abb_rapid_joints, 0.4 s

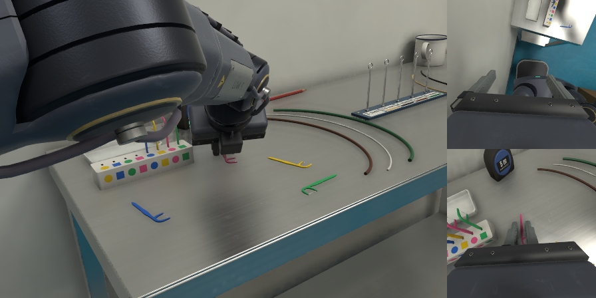R joints 15 76 45 60 -41 33 -40, 706 -1 816, 38 59 -71, 84 -54 0, 16. L joints 41 -27 47 98 -1 92 3, 289 194 1176, 17 0 -99, 0 -100 0, 110. Torso joints 465. Camera 289 -514 1089, 58 72 -39, 76 -65 -6
T_ROB_R: MoveAbsJ [14.6,75.7,44.7,59.6,-40.6,33.1,-39.7], vmax, fine, tool0;
T_ROB_R: g_MoveTo 16.2;
T_ROB_L: MoveAbsJ [41.1,-27.3,47.5,98.5,-0.8,91.9,2.7], vmax, fine, tool0;
T_ROB_L: g_MoveTo 110.0;
Set_torso [464.9];

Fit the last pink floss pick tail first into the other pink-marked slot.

T_ROB_R: MoveAbsJ [14.8,75.8,44.8,59.6,-40.6,32.9,-39.9], vmax, fine, tool0;
T_ROB_R: g_MoveTo 0.2;
